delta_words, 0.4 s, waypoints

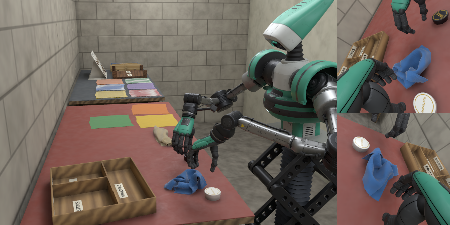R 78 544 1314, 0 100 0, -39 0 -92, 43, tips 15 18 124, 21 75 125, 4 76 125, -13 76 121, -27 79 109. L 128 518 1099, 0 100 -1, 81 0 -58, 50, tips 15 -14 124, 21 -79 125, 4 -79 125, -13 -80 122, -28 -82 109. Base. Camera 641, 0 28 96, 100 0 0

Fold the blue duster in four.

R left 13 down 43 near 39 ccw 1 close 1t500500500i500499500m500500500r500500500l500500500 L right 0 open 1t500500500i500500500m500500500r500500500l500500500 B500500500
